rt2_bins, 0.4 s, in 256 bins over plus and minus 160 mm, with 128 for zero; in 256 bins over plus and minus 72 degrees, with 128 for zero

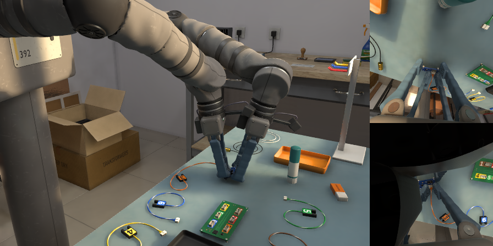R 577 36 826, 21 2 -98, 5 -100 -1, 11. L 616 49 825, -26 -2 -97, 7 -100 0, 48. Camera 660 -690 1223, -23 91 -34, 97 25 -1

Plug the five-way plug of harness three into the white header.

0 128 128 128 128 128 128 255 128 128 128 128 128 128 125
